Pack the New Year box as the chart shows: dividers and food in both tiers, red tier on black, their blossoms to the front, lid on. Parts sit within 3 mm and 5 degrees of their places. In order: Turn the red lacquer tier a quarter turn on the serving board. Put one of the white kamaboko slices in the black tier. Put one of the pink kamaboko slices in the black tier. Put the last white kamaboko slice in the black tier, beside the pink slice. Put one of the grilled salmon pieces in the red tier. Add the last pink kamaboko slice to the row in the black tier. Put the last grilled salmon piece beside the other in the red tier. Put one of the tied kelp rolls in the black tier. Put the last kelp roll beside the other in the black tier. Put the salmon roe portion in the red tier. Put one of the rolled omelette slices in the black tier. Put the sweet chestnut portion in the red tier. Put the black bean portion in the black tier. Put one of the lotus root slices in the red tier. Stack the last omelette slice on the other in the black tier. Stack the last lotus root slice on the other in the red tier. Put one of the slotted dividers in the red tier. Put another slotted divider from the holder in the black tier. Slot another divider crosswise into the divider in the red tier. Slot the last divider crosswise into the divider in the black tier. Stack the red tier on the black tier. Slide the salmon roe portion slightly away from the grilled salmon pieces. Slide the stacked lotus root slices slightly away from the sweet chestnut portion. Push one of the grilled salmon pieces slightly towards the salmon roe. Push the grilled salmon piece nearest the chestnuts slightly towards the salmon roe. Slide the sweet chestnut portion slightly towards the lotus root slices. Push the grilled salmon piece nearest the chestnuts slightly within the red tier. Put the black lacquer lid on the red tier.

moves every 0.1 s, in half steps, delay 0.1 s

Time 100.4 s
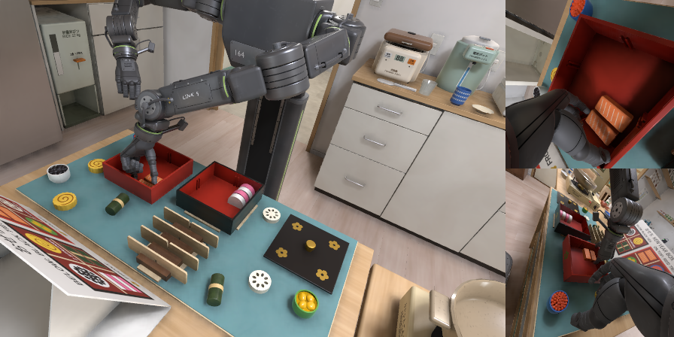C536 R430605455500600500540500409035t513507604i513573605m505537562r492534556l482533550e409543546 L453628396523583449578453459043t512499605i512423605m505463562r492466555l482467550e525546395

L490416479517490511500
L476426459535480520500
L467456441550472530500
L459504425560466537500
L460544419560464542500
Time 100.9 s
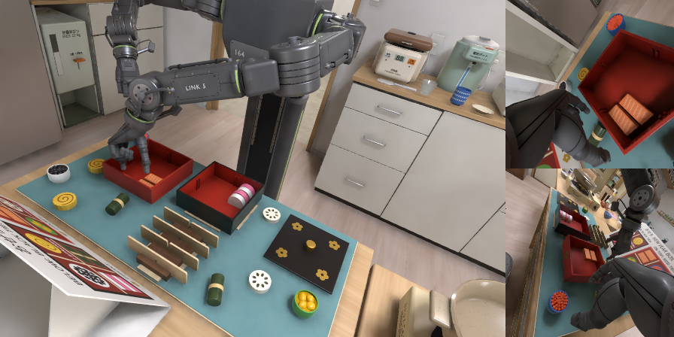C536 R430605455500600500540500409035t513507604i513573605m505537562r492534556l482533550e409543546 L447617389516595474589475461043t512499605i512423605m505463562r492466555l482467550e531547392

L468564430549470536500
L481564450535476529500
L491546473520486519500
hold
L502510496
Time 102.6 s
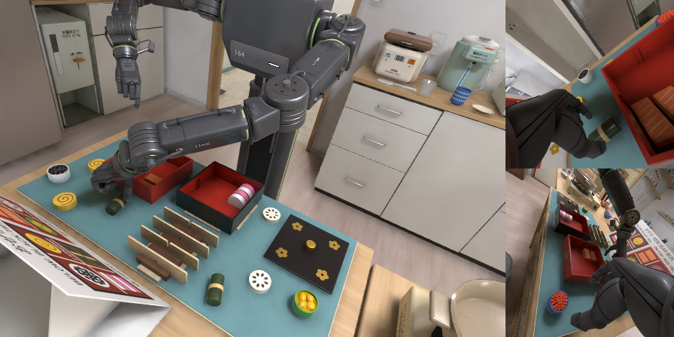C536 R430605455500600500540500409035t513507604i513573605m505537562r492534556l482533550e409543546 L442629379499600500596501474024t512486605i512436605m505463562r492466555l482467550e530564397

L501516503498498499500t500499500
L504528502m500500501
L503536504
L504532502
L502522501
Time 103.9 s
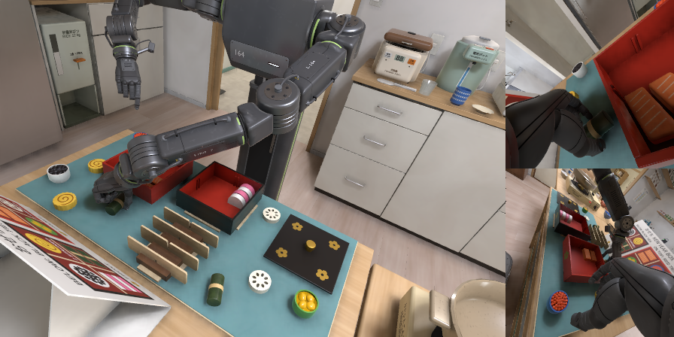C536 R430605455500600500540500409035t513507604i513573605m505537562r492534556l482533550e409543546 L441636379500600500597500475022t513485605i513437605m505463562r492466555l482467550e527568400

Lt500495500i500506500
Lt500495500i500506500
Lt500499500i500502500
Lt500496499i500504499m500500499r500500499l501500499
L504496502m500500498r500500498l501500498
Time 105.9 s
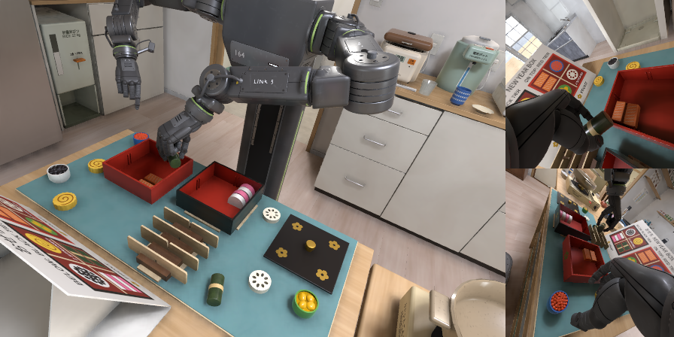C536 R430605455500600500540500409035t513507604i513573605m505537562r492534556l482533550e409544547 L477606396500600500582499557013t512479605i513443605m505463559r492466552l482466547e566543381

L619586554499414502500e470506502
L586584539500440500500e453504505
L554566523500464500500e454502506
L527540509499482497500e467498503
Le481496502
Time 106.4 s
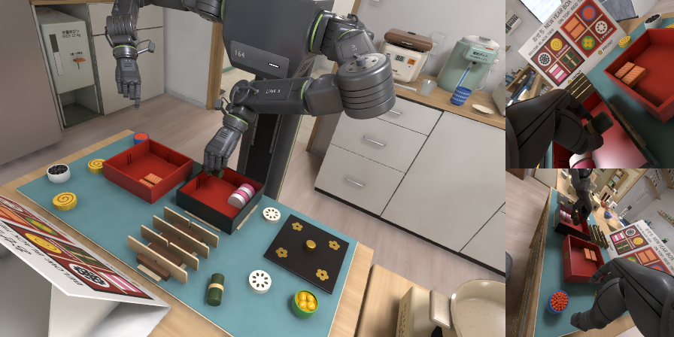C536 R430605455500600500540500409035t513507604i513573605m505537562r492534556l482533550e409544547 L496621404499600500547500588013t512479605i513443605m505463559r492466552l482466547e560543382

L505506503
L504502502
L504500502500500500500
hold
hold
L502512501
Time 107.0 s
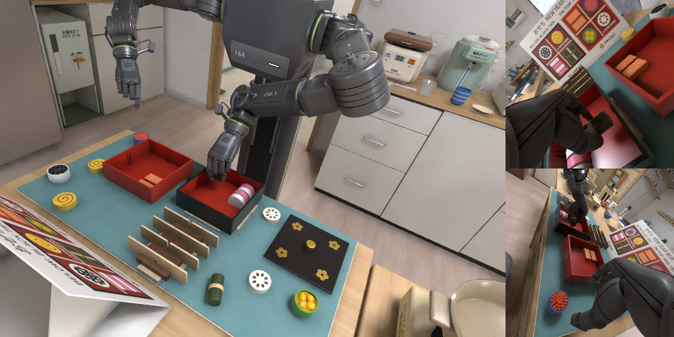C536 R430605455500600500540500409035t513507604i513573605m505537562r492534556l482533550e409544546 L497623405500600500545500589013t512479605i513443605m505463559r492466552l482466547e559543382

L501526498
L501540498t501495499m500500499r500499499
L500544500
L502542501e489524504
L501536503
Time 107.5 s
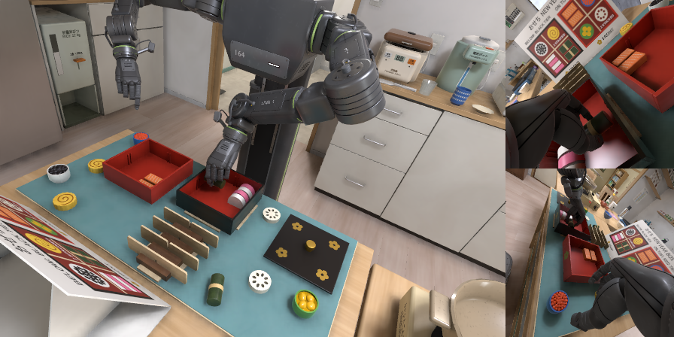C536 R430605455500600500540500409035t513507604i513573605m505537562r492534556l482533550e409544546 L497630404500600500545500589013t513479605i513443605m505463558r492465552l482466547e557548383

L502526501
L502516501
hold
hold
hold
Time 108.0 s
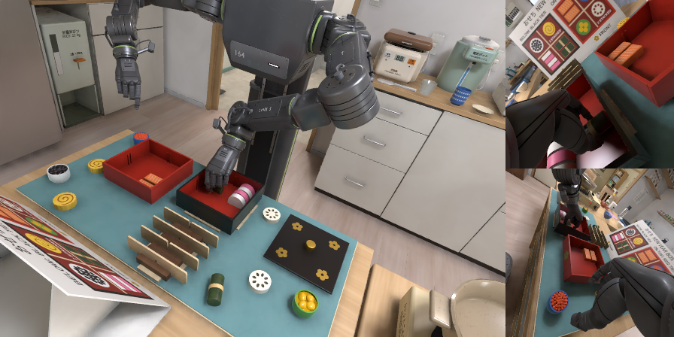C536 R430605455500600500540500409035t513507604i513573605m505537562r492534556l482533550e409544547 L497634404500600500545500589013t513479605i513443605m505463558r492465552l482466547e556550383

Lt501497499i500503499
Lt500499500i500501500
Lt500501500i500499500
Lt500501500i500499500
Lt500502500i500498500
Lt500502500i500497500
Lt500504500i500496500
hold
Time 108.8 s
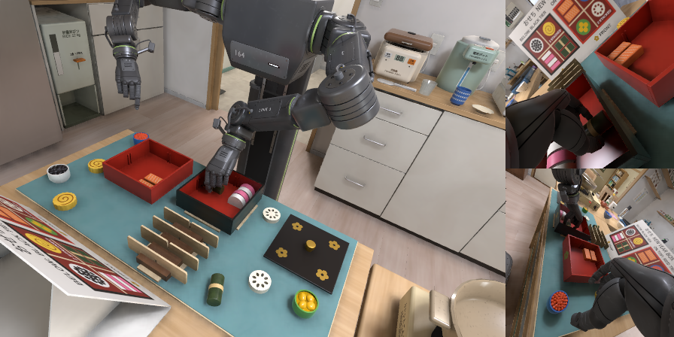C536 R430605455500600500540500409035t513507604i513573605m505537562r492534556l482533550e409544546 L497634404500600500545500589017t513482605i513440605m505463558r492465552l482466547e556550383

Lm500500502r500500501l500500501
Li500499500m500500503r500500502
Lm500500503
L504496502m500500502r500500502l500500501
L503490499m500500502
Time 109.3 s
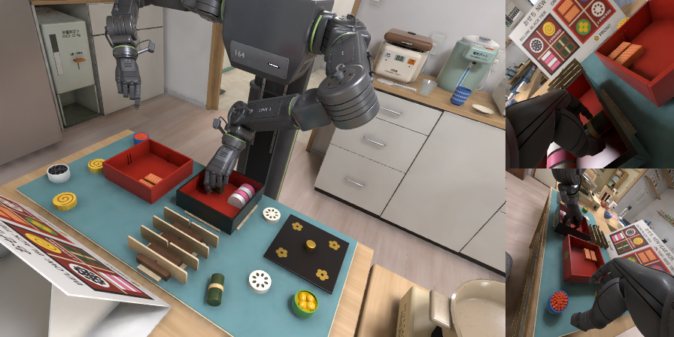C536 R430605455500600500540500409035t513507604i513573605m505537562r492534556l482533550e409544546 L497634404500600500545500589021t513484605i513437605m505463561r492465553l482466548e556550383

L505478496
L505462487500498500500r500501501l500501501
L509434455498492499500e534446490
L513406417497486501500e557420489
L519392375497480501500e577408494
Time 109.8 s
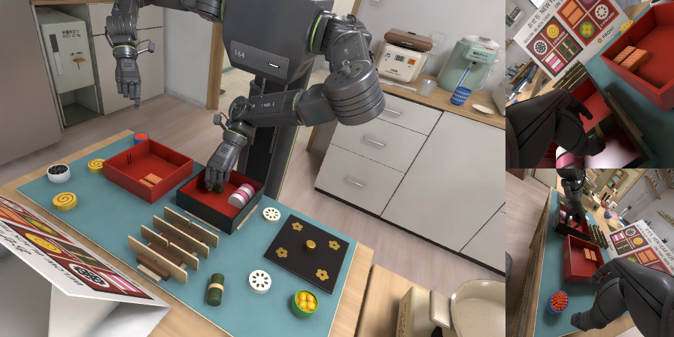C536 R430605455500600500540500409035t513507604i513573605m505537562r492534556l482533550e409544546 L498626400500600500543500590021t513485605i513437605m505463562r492466555l482467550e561543382

L522394347496476503500e585412501
Re497498496 L523420330495472502500e574438504
L524450324495472502500e554466505
L524492321495470502500e526494502
L526530320493470501500
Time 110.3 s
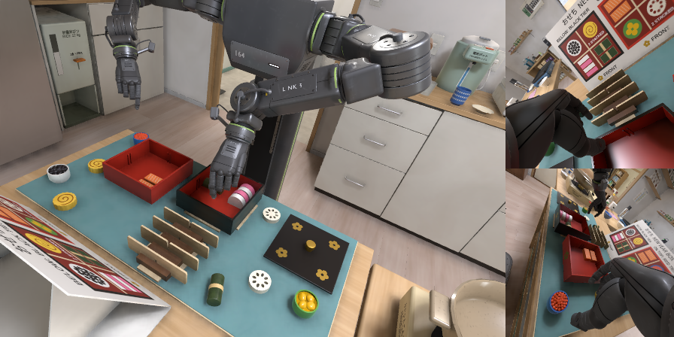C536 R430605455500600500540500409035t513507604i513573605m505537562r492534556l482533550e409543546 L501610369499600497527503596021t513485605i513437605m505463562r492466555l482467550e575531382

L524568324493472501500
L523590335493474501500e468582497
L521590367493478501500e462584499
L518572406496484500500
L513544448496490500500
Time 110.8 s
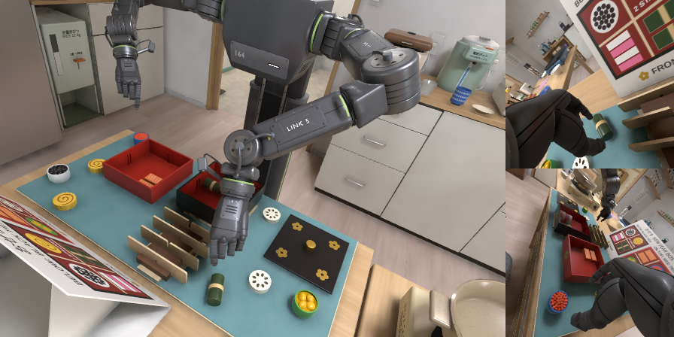C536 R430605454500600500540500409035t513507604i513573605m505537562r492534556l482533550e409543546 L505623335500600495508505600021t513485605i513437605m505463562r492466555l482467550e570543381

hold
L503508495
L500502500
hold
hold
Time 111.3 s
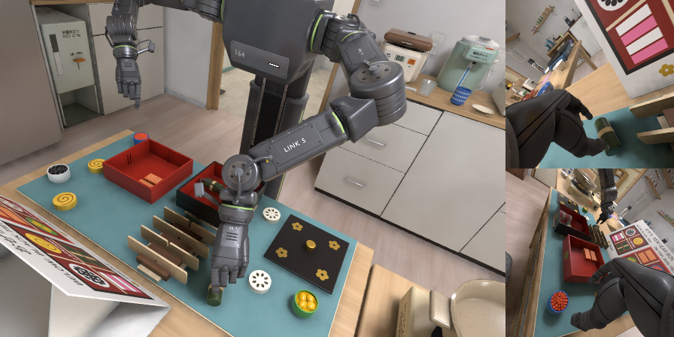C536 R430605455500600500540500409035t513507604i513573605m505537562r492534556l482533550e409543546 L506627331500600493505507600021t513485605i513437605m505463562r492466555l482467550e568546382

Lt500505500i500495500
L502502501t500511500i500489500
Lt500513500i500487500
L501504503
hold
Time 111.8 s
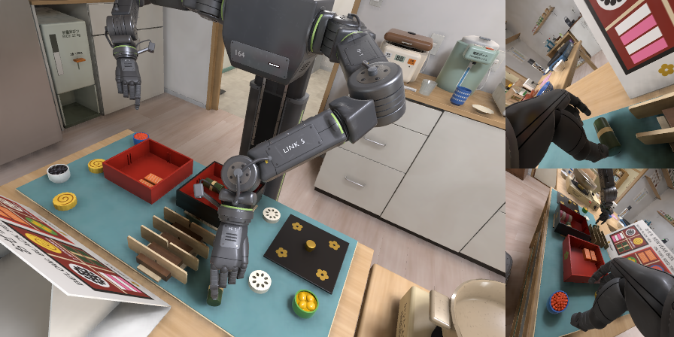C536 R430605455500600500540500409035t513507604i513573605m505537562r492534556l482533550e409543546 L506628330500600493505507600040t513496605i513424605m505463562r492466555l482467550e568546382

L501504503
hold
L502504501
L502510501
L501518503499500502500
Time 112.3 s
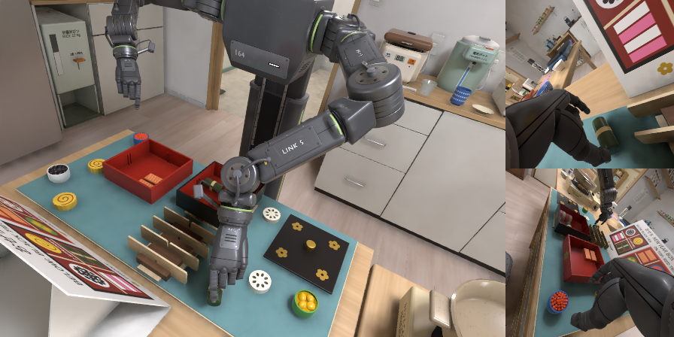C536 R430605455500600500540500409035t513507604i513573605m505537562r492534556l482533550e409543546 L506629331500600493505507600042t513498605i513423605m505463562r492466555l482467550e568547382

L501528503
L501534503
L502532501
L502522501
L502512501
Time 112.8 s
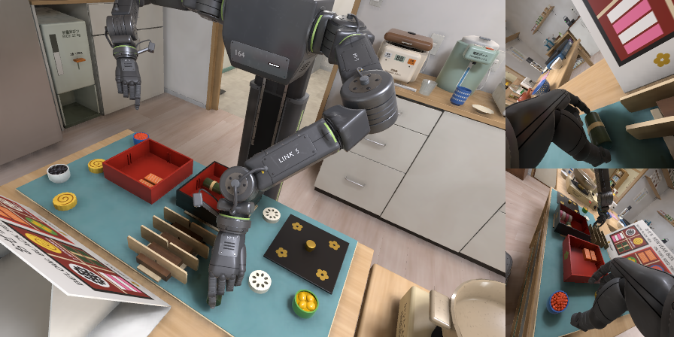C536 R430605455500600500540500409035t513507604i513573605m505537562r492534556l482533550e409543546 L506635331499600493505507600042t513498605i513423605m505463562r492466555l482467550e566551382

hold
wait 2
Lt500498500i500503500
Lt500496500i500505500
Lt500496500
Lt500496500i500505500
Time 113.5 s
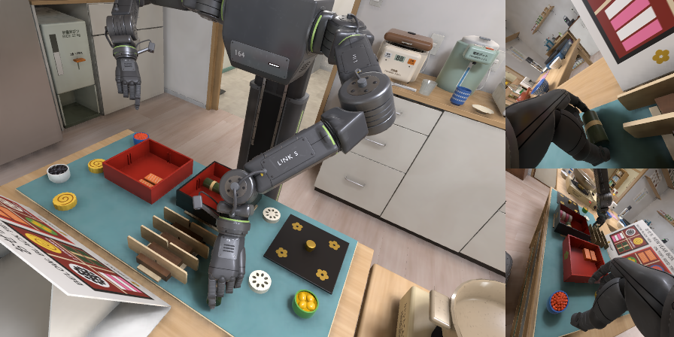C536 R430605455500600500540500409035t513507604i513573605m505537562r492534556l482533550e409543546 L506636331499600493505507600037t513495605i513427605m505463562r492466555l482467550e566551382

Lt500497500i500505500
Lt500501500i500501500
Lt500497500i500503500m500500499r500500499
Lm500500498r500500498l501500499
Lt500496500i500504500m500500497l501500498
L502496501t500496500r500500498
L501492503500502500500m500500498
L502484514500510500500t500496500i500504500r500499499l500499499
L501476530500520500500
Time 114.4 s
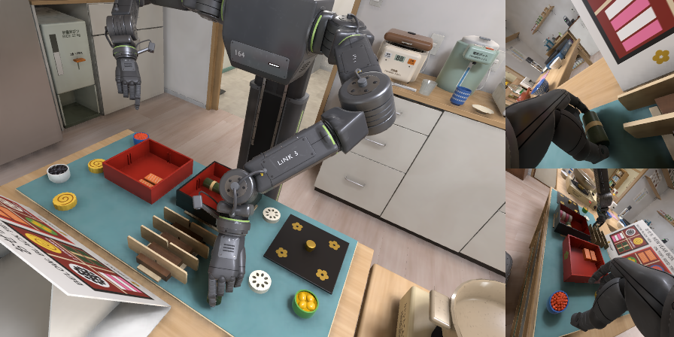C536 R430605455500600500540500409035t513507604i513573605m505537562r492534556l482533550e409543546 L506635331499600493506507600035t513494604i512429605m505463559r492466553l483467548e567551382

L501458561500542500500e554460496
L499442589500562500500
L498426614500580500500e600446506
L497420629502590501500e602448511
L496426635503596499500e592452518
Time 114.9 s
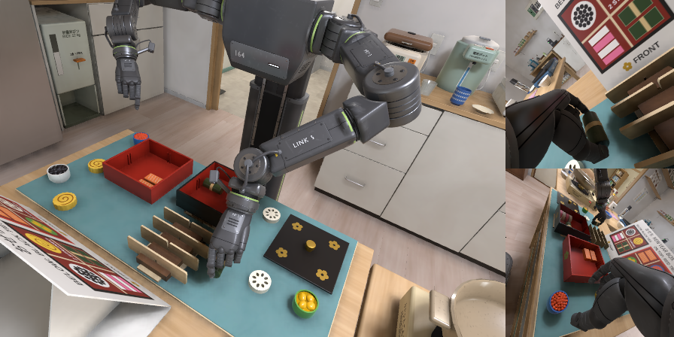C536 R430605455500600500540500409035t513507604i513573605m505537562r492534556l482533550e409544547 L505625346497600493541508591034t513494604i512430605m505463559r492465552l482466547e582542382

L498440636503598499500e578462519
L498460636503598499500e562476518
L498478636502598501500e548486516
L497490638502598501500e530492511
L496498637502598501500e507490504
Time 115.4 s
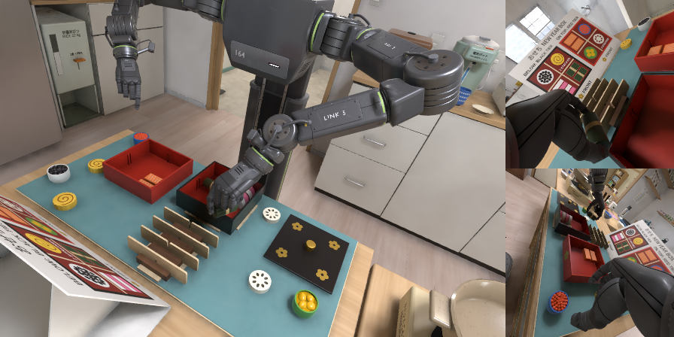C536 R430605455500600500540500409035t513507604i513573605m505537562r492534556l482533550e409543546 L505616373494600496589507545034t513493604i512430605m505463559r492465552l482466547e595537386

L496508637503598499500e488488496
L495518634504596500500e463480488
L495530630504594502500e444482483
L495536621502586501500e438498482
L496532597502568501500e451516486
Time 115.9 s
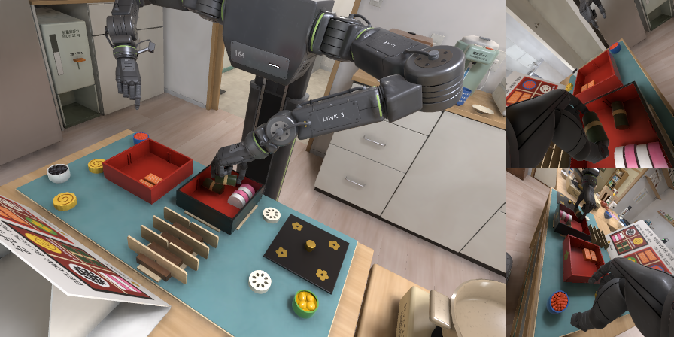C536 R430605455500600500540500409035t513507604i513573605m505537562r492534556l482533550e409543546 L504619400494600501598506480034t513493604i512430605m505463559r492465552l482466547e589535384

L497524572502550501500t500496500i501504500e471530492
L500514545502530501500e485524495
Le496520500
hold
hold
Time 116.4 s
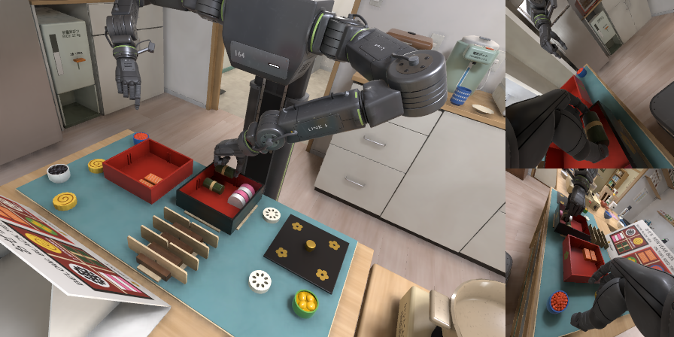C536 R430605455500600500540500409035t513507604i513573605m505537562r492534556l482533550e409544546 L503623411494600503588507453033t513493604i513431606m505463559r492465552l482466547e585539383

hold
L501512503e502518501
L501524503501498503500e505534503
L501538503e511552505
L502544501e508554506
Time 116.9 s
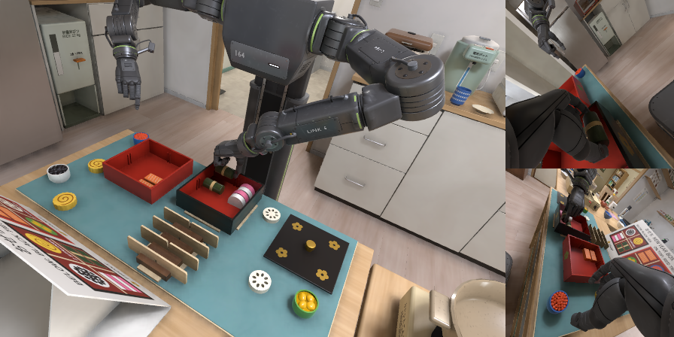C536 R430605455500600500540500409035t513507604i513573605m505537562r492534556l482533550e409544546 L503625412494600504588507454033t513493604i513431606m505463559r492465552l482466547e586543383

L502544501e502546505
L502538501
L502526501
L502516501
hold
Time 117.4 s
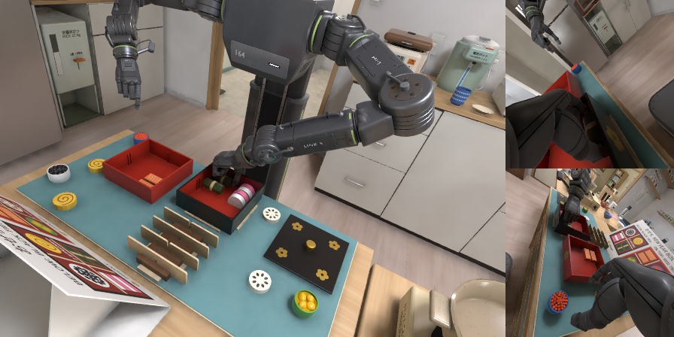C536 R430605455500600500540500409035t513507604i513573605m505537562r492534556l482533550e409543546 L503633411493600504588508454033t513493604i513431606m505463559r492465552l482466547e586550384

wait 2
Lt500498500i500502500
Lt500501500i500501500
Li500499500
Lt500502500i500498500
Lt500502500i500497500
Lt500503500i500497500
Lt500503500i500497500
Lt500502500i500497500m500500502r500500501l500500501
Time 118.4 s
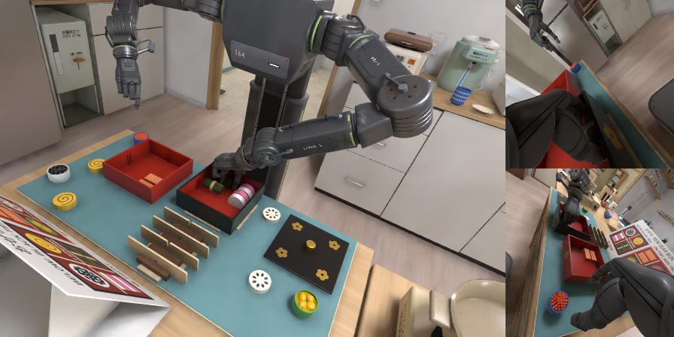C536 R430605455500600500540500409035t513507604i513573605m505537562r492534556l482533550e409543546 L503634411493600504588508454039t512497604i513427606m505463559r492465552l482466547e586550384

Lm500500503r500500502
hold
L504496502506500510500m500500502l500500501
L507490499515500528500r499500501
L508486497523500543500
L511484496526500551500l500501501
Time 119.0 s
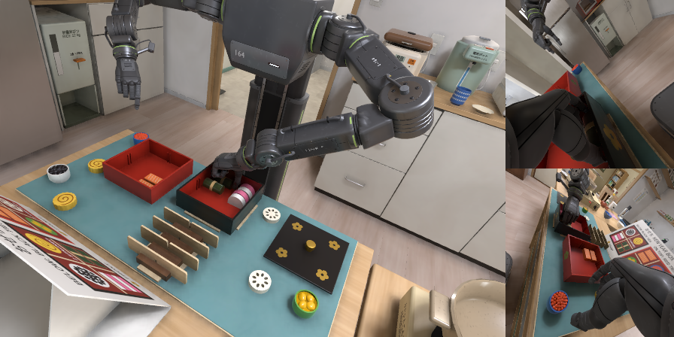C536 R430605455500600500540500409035t513507604i513573605m505537562r492534556l482533550e409543546 L503633412486599508587517454041t513498604i513425606m505464562r492466554l482466549e592556387

L508486497525500548500t500499500r500501501
L503490499520500539500
L497494501513498527500
L495496502
L496498503
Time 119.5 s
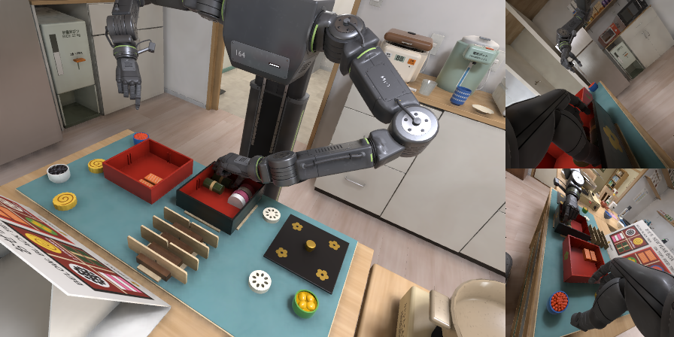C536 R430605455500600500540500409035t513507604i513573605m505537562r492534556l482533550e409543546 L502630412460589522579546459040t513497604i513425606m505464562r491467555l482467550e603570397

L498498504501500503500
hold
hold
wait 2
Rt500499500 L503496499t500501500i500498500
R502502501 L505492498
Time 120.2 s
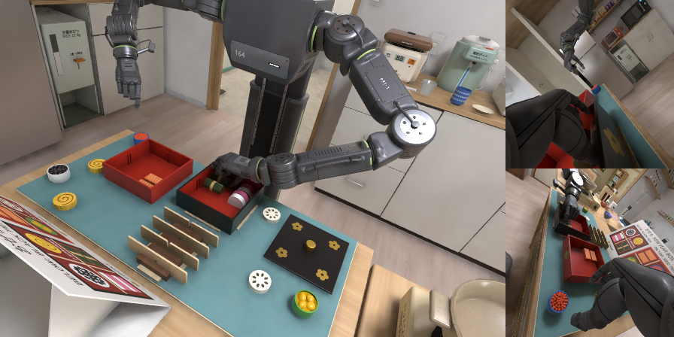C536 R430605455500600500540500409035t513507604i513573605m505537562r492534556l482533550e409543546 L502630412458588523578547459040t513497604i513425606m505464562r491467555l482467550e603571397

R505516498500502500500 L506482496498498499500
R507538495500506500500 L512470490497494496500t500501500
R512576490502514501500 L528444472493482487500
R516604486501520503500e472500436 L550420447489468477500e546388490
R518602487499518502500 L573402418488450462500
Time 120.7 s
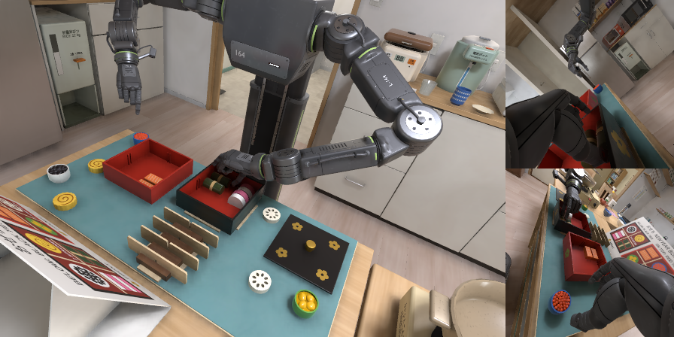C536 R431613453500600501536501407036t513506605i513573605m505537562r492534556l482533550e406542540 L505624409461590518582543462042t513499604i513423606m505464562r491467555l482467550e608562396

R519580489498514499500 L589396400490438454500
R514546494 L597408388492430449500
R509522500 L598428386495430448500
L583456403496440455500
L562476426499456466500
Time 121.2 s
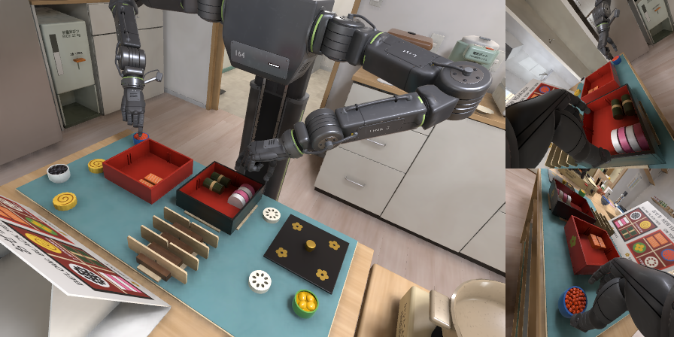C536 R434626452500600500529500404036t513506605i513573605m505537562r492534556l482533550e404544533 L523607388488599501599512500043t513499604i513423606m505463562r491467555l482467550e620541401

L536492456499474479500
L518498478
hold
L503498499499498497500
hold
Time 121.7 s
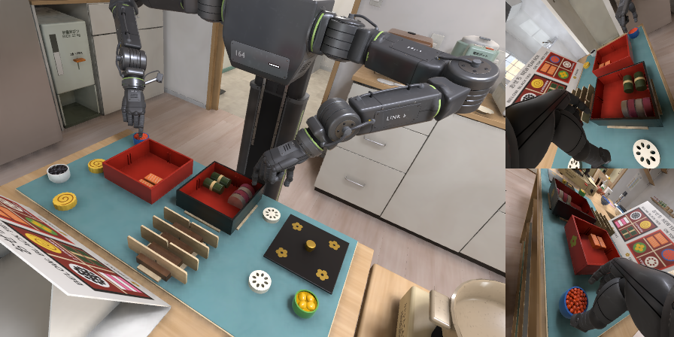C536 R434626451500600500529500404036t513506605i513573605m505537562r492534556l482533550e404544533 L530605380499600500599501515043t513499604i513423606m505463562r491467555l482467550e621540402

hold
hold
R500512500
R503524499
R503536499500502500500
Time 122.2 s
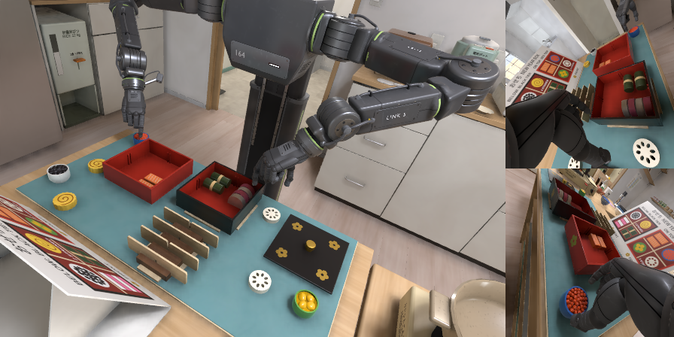C536 R434628451500600500529500404036t513506605i513573605m505537562r492534556l482533550e403545532 L530605380500600500599500516043t513499604i513423606m505463562r491467555l482467550e621540402

R502538501
R502532501
R501522503
hold
hold
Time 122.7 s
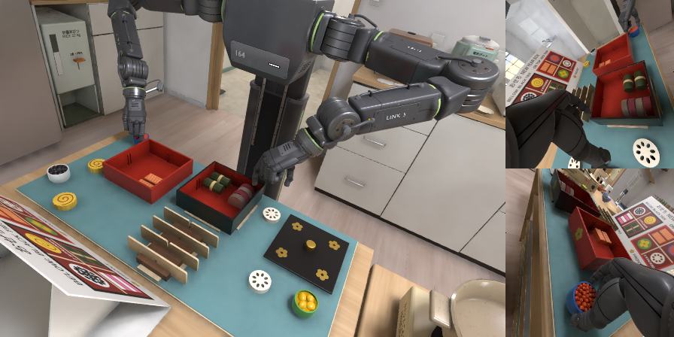C536 R434634451500600500528500404036t513506605i513573605m505537562r492534556l482533550e403547529 L530605380500600500599500516043t513499604i513423606m505463562r491467555l482467550e621540402

R500500500
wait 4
Rt500503500i500497500
Rt500505500i500494500
hold
Rt500504500i500495500
Rt500499500i500499500
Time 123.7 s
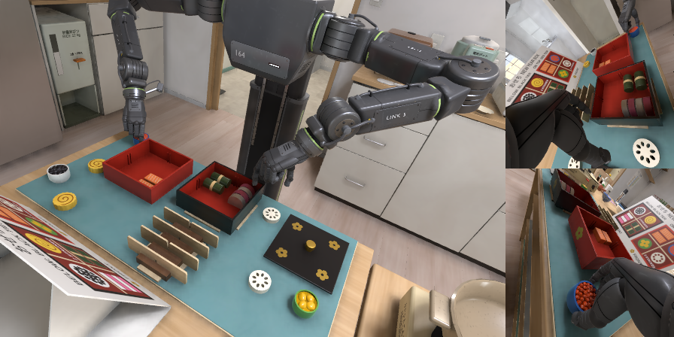C536 R434634451500600500528500404030t513509605i513568605m505537562r492534556l482533550e403547529 L530605380500600500599500516043t513499604i513423606m505463562r491467555l482467550e621540402

Rt500503500i500496500m500500499r500500499l501500499
Rm500500498r500500498l501500498
R501496503t500504500m500500497r500500497
R501492503t500505500i500496500l500500498
R502480501m500500498
R501466498r499501499
R505438482l500501499
